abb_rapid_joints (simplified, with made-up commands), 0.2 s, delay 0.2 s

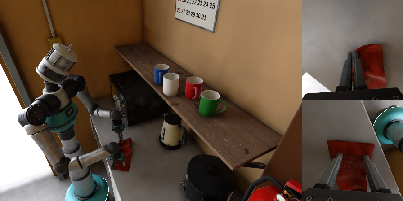R joints 27 16 -41 90 42 -92 -56, 381 -24 17, -2 26 -97, -99 -12 -1, 49. L joints 0 20 -16 120 18 -110 -54, 298 175 27, 6 3 -100, 98 20 7, 2. Torso joints 411. Camera 790 -709 1055, -23 79 -57, 96 29 0
T_ROB_R: MoveAbsJ [27.3,16.2,-40.6,90.4,41.7,-92.2,-55.7], v10, fine, tool0;
T_ROB_R: g_MoveTo 49.5;
T_ROB_L: MoveAbsJ [-0.2,20.3,-16.4,119.8,17.8,-109.5,-54.0], v10, fine, tool0;
T_ROB_L: g_MoveTo 2.1;
Set_torso [411.0];

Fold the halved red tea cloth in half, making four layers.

T_ROB_R: MoveAbsJ [27.1,16.2,-40.7,90.3,41.6,-91.9,-55.8], v10, fine, tool0;
T_ROB_L: MoveAbsJ [-0.9,21.2,-16.3,122.8,16.6,-108.5,-53.6], v60, fine, tool0;
T_ROB_L: g_MoveTo 4.9;
